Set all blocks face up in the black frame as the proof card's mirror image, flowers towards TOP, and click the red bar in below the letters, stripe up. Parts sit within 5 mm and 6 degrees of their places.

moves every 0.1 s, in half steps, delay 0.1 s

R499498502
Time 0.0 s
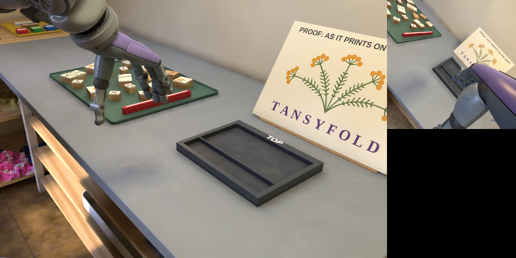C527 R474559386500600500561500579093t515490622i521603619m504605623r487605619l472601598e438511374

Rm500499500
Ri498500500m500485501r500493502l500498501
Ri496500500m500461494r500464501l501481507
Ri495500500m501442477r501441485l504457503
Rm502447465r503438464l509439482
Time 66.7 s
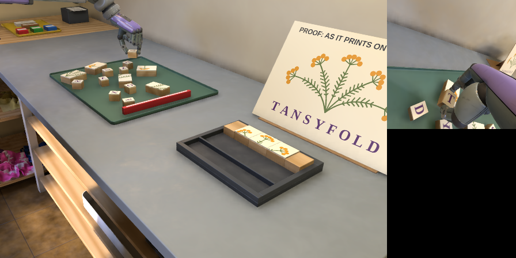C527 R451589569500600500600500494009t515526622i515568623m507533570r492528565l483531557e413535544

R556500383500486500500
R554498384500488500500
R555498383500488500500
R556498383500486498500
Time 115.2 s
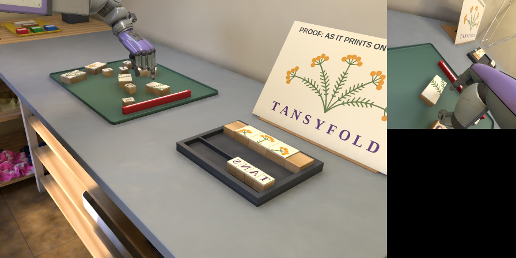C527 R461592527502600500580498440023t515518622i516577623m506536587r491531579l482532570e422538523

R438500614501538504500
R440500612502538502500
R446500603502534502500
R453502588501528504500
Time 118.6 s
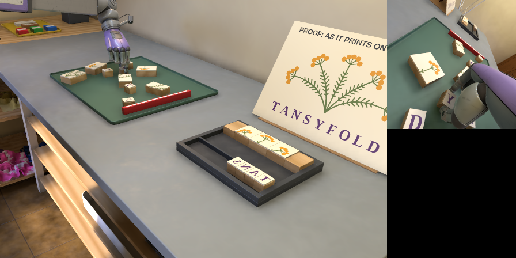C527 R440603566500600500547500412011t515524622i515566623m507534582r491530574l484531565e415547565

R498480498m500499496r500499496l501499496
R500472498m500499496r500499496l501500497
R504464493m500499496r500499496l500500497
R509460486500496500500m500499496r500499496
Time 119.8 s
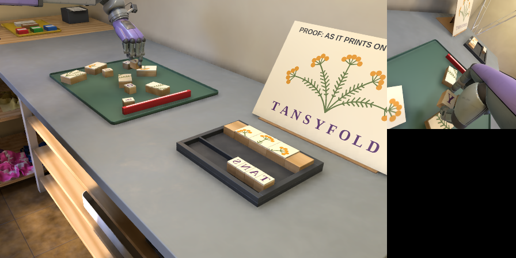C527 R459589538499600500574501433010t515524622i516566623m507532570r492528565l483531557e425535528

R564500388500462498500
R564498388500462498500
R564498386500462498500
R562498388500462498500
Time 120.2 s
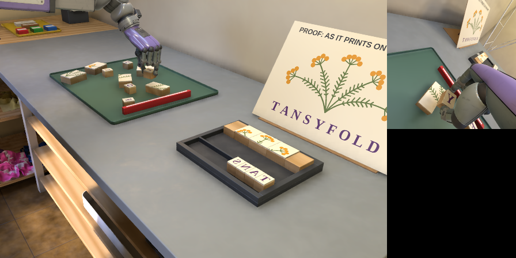C527 R472589515499600500590501455010t515524622i516566623m507532570r492528565l483531557e431534501

R562498386500462498500
R560500386500462498500
R560500384500462498500
R558498385500464498500
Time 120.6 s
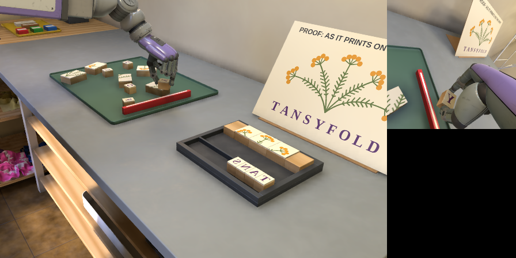C527 R485589492499600500598501482010t515524622i516566623m507532570r492528565l483531557e439534474

R556498385500464498500
R556500383500462498500
R556500383500464498500
R555498383498464500500
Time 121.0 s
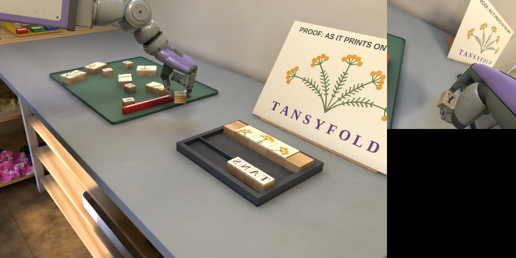C527 R496589468499600501600501509010t515524622i516566623m507532570r492528565l483531557e448534449

R553498382498462500500
R553498382500462498500
R551500380500462498500
R549500381498464498500
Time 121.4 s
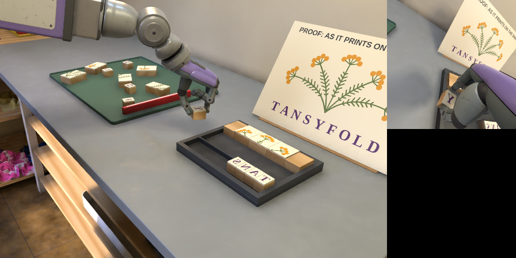C527 R508589444500600501594500535010t515524622i516566623m507532570r492528565l483531557e460534424

R544498393498466500500
R537498408498470500500
R529506428500476500500
R519514447500484500500
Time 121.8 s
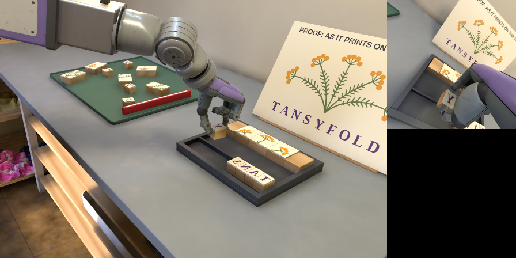C527 R516590422500600500583500555010t515524622i516566623m507532570r492528565l483531557e472535404

R511516466500490500500
R506512481498494500500
R504506491
R500502498
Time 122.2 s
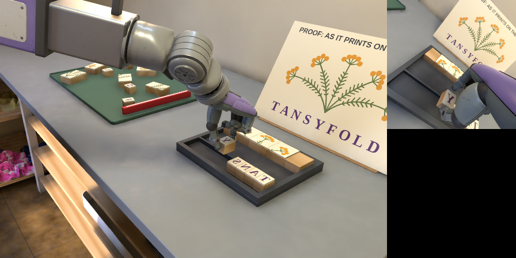C527 R519593416500600500579500561010t515524622i516566623m507532570r492528565l483531557e475537399

R498500500500500500500
hold
R500500500
R502510502504498499500
R504520503506498499500
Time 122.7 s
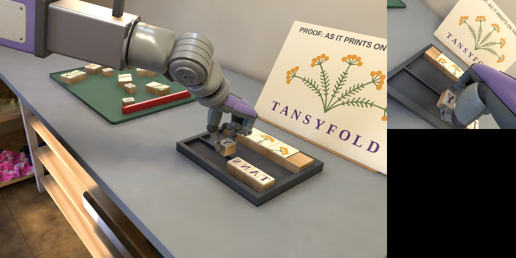C527 R519593416500600500579500561010t515524622i516566623m507532570r492528565l483531557e475538399

R502526500
R500528500502498500500
R500522500
R500516500
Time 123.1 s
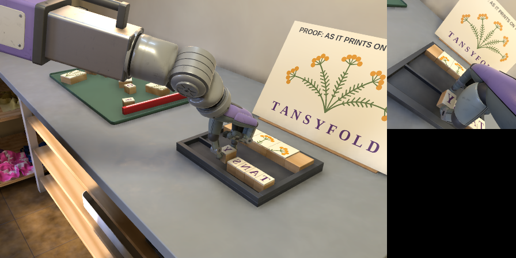C527 R520599416500600503578498563010t515524622i516566623m507532570r492528565l483531557e476543398

R504508501
R506504499t501508498i501492498l501500500
R506500501t500503500i500497500r500500499l501500500
Rt499500500i500501500r500500501l500500501
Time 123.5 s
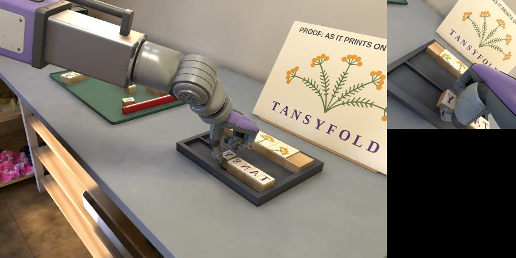C527 R521601416500600503578498563010t516524622i516566623m507532570r492528565l483531557e477545398

R502498502t499500500r500500501l500500501
Rt500500499i500502500r499500500
Rr500500499
Rt500498500i500504500
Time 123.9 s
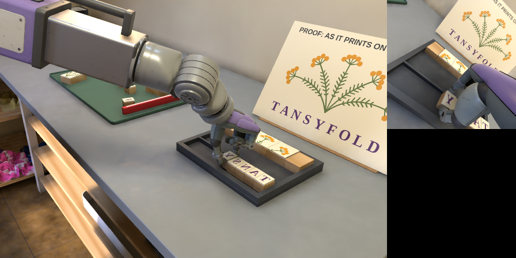C527 R521601416500600503578498563013t515521622i516567623m507532569r492528566l483531557e478545398

Rt500496500i500507500m500500504r500500503l500500503
Rt500496500m500502511r500501506l500499506
Ri499505500m500502508l500501509
Rt499499500m500501505l500501505
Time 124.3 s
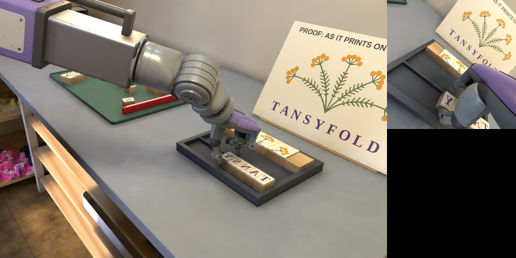C527 R521601416500600503578498563020t515518622i516574623m507533576r492529570l483530561e478545398

Rt500501500m499501506r500501503l500501503
R498500502i500501500m499501506r499501503l500500502
Rl500501503
Rm500501503r499501503
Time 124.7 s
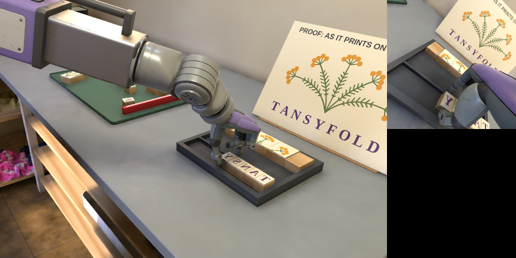C527 R521601417500600503578498563022t515518622i515576623m506534583r492530574l482531565e477545398

Rm500501503r500501503l500501502
Rm500501502l500501502
Rm500502502l500501502
Rm500501501l500500503
hold
Rl500500501
Rl500500501
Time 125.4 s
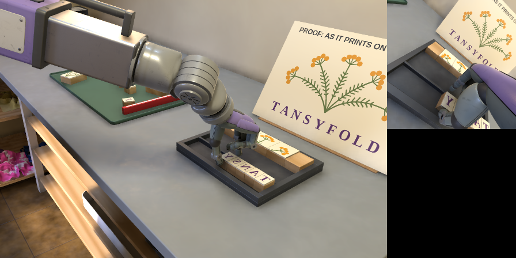C527 R521601417500600503578498563023t515518622i515576623m506536587r491531578l482532570e477545398

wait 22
R498490500
R498482500500502500500
R497474505500504500500
R495470515500508500500t500504501i500497500
R487468532500518500500
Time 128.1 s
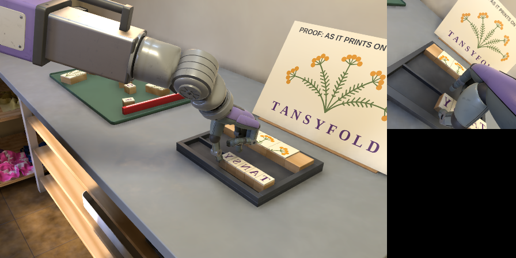C527 R520597417500600503579498561023t515518622i515576623m506536587r491531578l482532570e476541400

R480472549500530500500t500504500
R470482567500540500500i500498500
R464492578498548500500
R456498587498554500500
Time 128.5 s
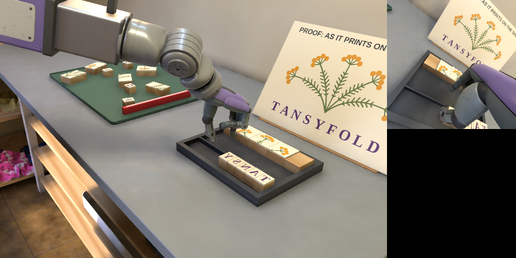C527 R516593428500600503591499541017t515523622i515573623m506536587r491531578l482532570e466537416

R451500590500556500500
R445500591500558500500
R439498592500558500500
R435498587500558502500
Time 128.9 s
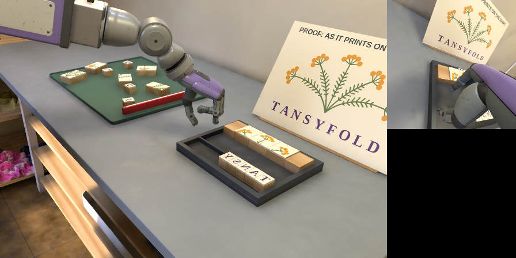C527 R505593447501600502600499502016t515523622i515572623m506536587r491531578l482532570e452537439

R432498584500558502500
R428498581498560500500
R424498581500560500500
R419500579500558502500
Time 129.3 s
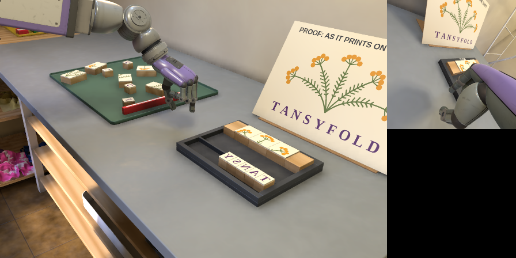C527 R491592465502600501592498461016t515523622i515572623m506536587r491531578l482532570e440536463

R415500577499556504500
R409500577501558504500
R407500575501558504500
R409500567501554506500
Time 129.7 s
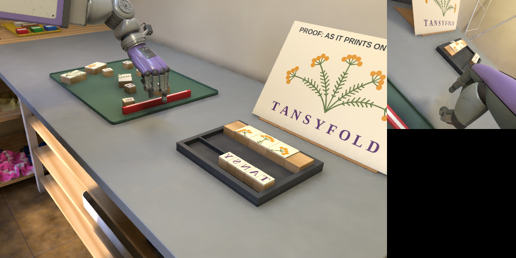C527 R473592481503600500569499427016t515523622i515572623m506536587r491531578l482532570e430537485

R419502557501546506500
R434510544501536504500
R451518531501526504500
R468520518501518504500
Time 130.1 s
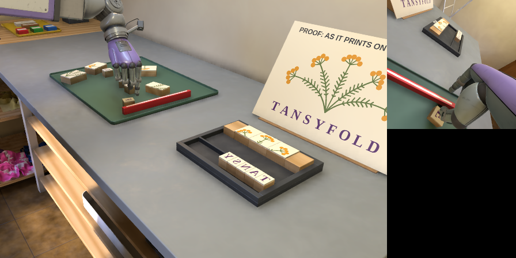C527 R457593492502600500544499410016t515523622i515572623m506536587r491531578l482532570e425538497

R482516511501512504500
R491508504
hold
hold
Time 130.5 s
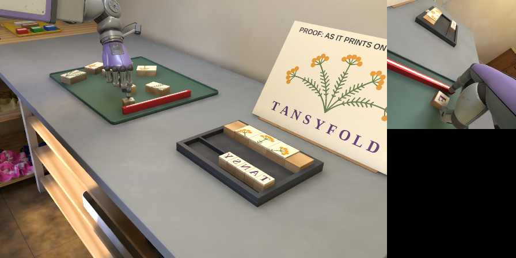C527 R453596495501600500538500407016t515523622i515572623m506536587r491531578l482532570e424540499

hold
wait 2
R503500496
hold
hold
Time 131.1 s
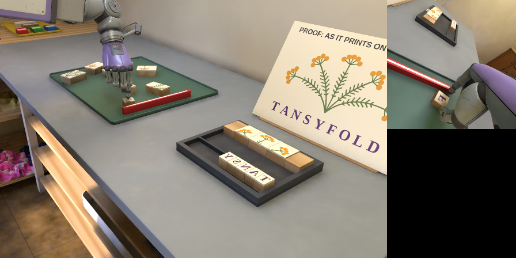C527 R454596494500600500538500407016t515523622i515572623m506536587r491531578l482532570e425540499

hold
R500508498
R500518498
R500524498
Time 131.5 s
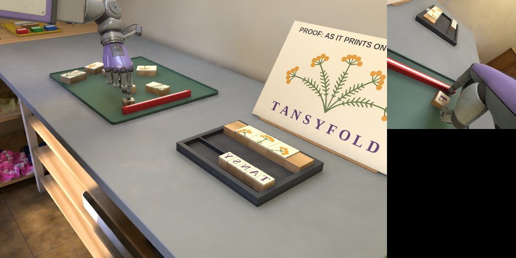C527 R454598494500600500538500407016t515523622i515572623m506536587r491531578l482532570e425542499

R500524498t500501500i500494499
R500518498t499504500i500491499
R500512498t499508500
R500506498t500509500i500498500
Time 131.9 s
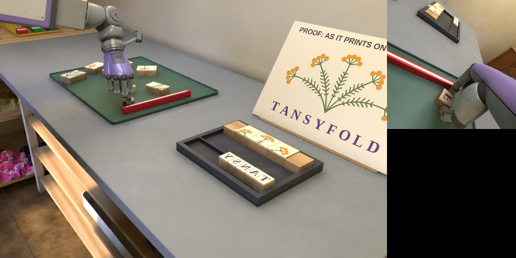C527 R454603494500600500538500407010t515526622i515565622m506536587r491531578l482532570e425545499

Rt501500500i500503500
Rt501503499i501497500m500500499r500500499l501500500
Rt501506497i501490498m500498496r500499496l501499497
Rt501510497i501489498l502499496
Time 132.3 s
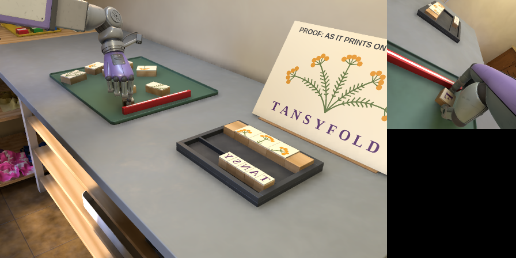C527 R454603494500600500538500407008t515528622i516565623m506536586r491531577l482532569e425545499

Rt501510497m500498496r500499496
R500498498t501512497i501490498m500498496r500499496l502500496
R500494498m500498496r500499496l501499496
R500490498m500499496r500499496
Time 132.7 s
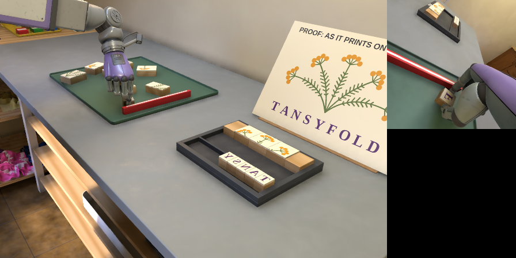C527 R454603494500600500538500407005t515529622i515565623m506533581r492530573l483531564e425545499

R500482498m501499496r500499496l501499496
R500474498m501499496r500499496
R504464493m500499496r500499496l501500497
R509462486498498500500m500499496r500499496
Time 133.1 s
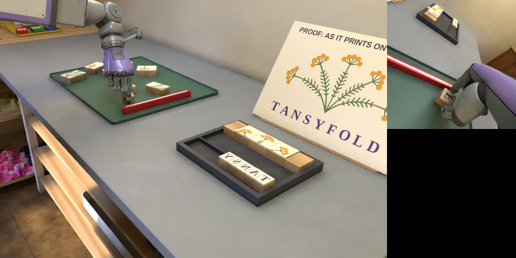C527 R454598494500600500538500407004t515529622i515565623m507532576r492529569l484530560e425541499

R522464470496496499500
R536470454494494499500m500500497r500500496l500501499
R554474434493494496500
R568478416489492494500
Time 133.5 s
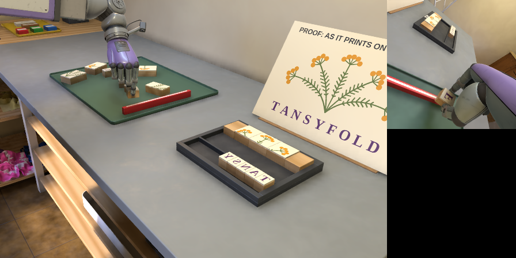C527 R462591485501600497541496409004t515529622i515565623m507532573r492528566l483531558e430536492

R576486405487490493500m500500497r500501497l500500499
R582494400487488493500
R582500398487488491500
R582500396487490491500
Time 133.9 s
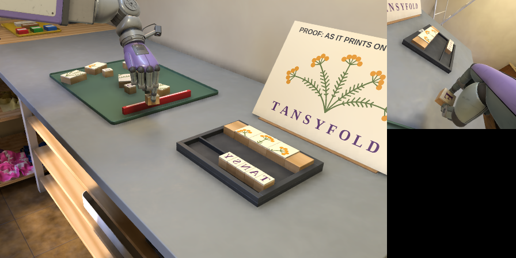C527 R478590465505599489548487413004t515529622i515565623m507532570r492529564l483531556e440537478

R582500396487490491500
R582500396488488489500
R582500398488488489500
R582500398488488489500
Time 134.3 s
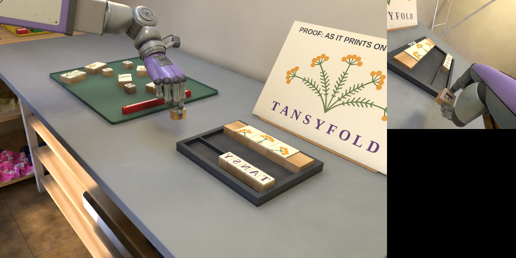C527 R496590443512598482554478418004t515529622i515565623m507532570r492529564l483531556e450540462

R574500409489490492500
R561500421489492492500
R549504439491494492500
R536510454495494493500
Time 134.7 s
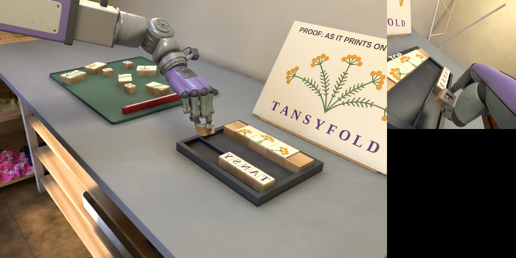C527 R509590427517595476557470423004t515529622i515565623m507532570r492529564l483531556e459543450

R522514470497496495500
R514514482
R506508493
hold
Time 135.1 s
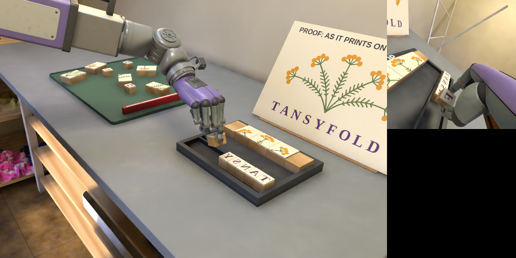C527 R513592422519595475558468425004t515529622i515565623m507532570r492529564l483531556e461546446

R500500500
hold
hold
hold
R498498500
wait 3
R498508498496492499500
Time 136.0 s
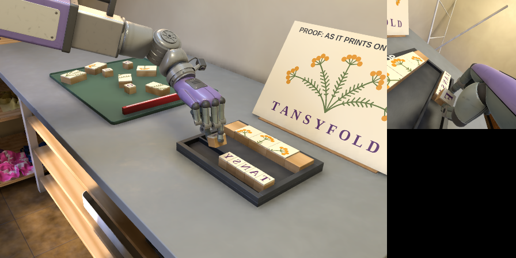C527 R513593422520595475558468425004t515529622i515565623m507532570r492529564l483531556e461546446

R499518496495486497500
R499526496495488497500
R501526496
R500522498500500500500
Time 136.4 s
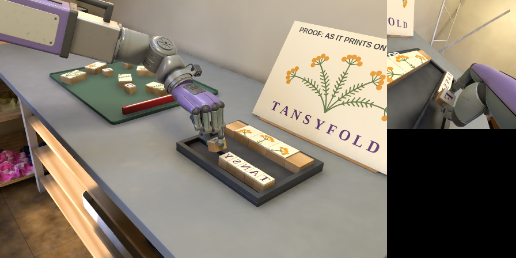C527 R513597422523594473563465430004t515529622i515565623m507532570r492529564l483531556e459551445

R502514498
R504506499
R506502499t500508498i501491499
R506500499t500503499i500497499
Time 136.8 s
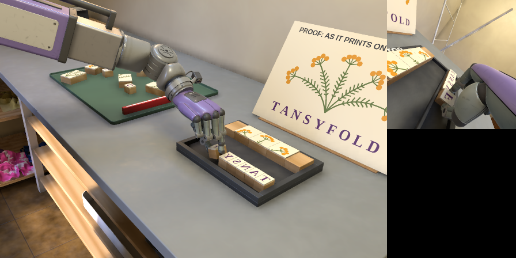C527 R514599422523594473562465430004t515529622i515565623m507532570r492529564l483531556e460553445

R504500501t500499500i500501500r500499500
Rr500500501
Rt501500500r500501500
Rt501499500i500501500r500501500
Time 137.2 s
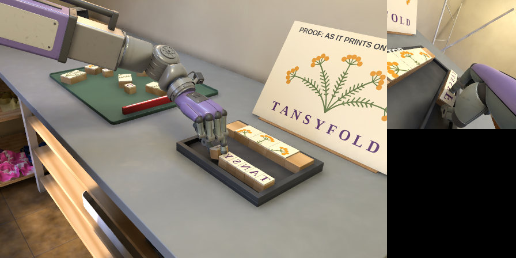C527 R514600422523594473562465430007t515527622i515566623m507532570r492529564l483531556e460553445

Rt501497500i500503500r500500499
Rt500493500i500509500m500500504r500500503l500500503
Rt500493500i500510500m500501506r499500507l500500508
Ri500506500m499503512l500500507
